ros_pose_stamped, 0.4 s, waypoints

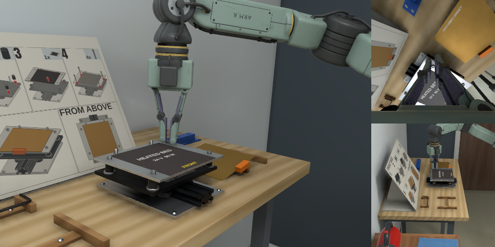R 540 489 82, 0 0 -100, -30 -95 0, 7. Base. Camera -159 628 259, 95 -24 -21, -23 -97 5
pose: {position: {x: 0.5396, y: 0.4893, z: 0.0821}, orientation: {x: -0.988, y: 0.152, z: 0.001, w: 0.001}}
gripper: {position: 0.0072}
base: {forward: 0.0000, left: 0.0000, turn_left: 0.000}

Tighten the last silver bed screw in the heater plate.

pose: {position: {x: 0.5386, y: 0.4874, z: 0.0821}, orientation: {x: -0.964, y: 0.267, z: 0.000, w: -0.002}}
gripper: {position: 0.0000}
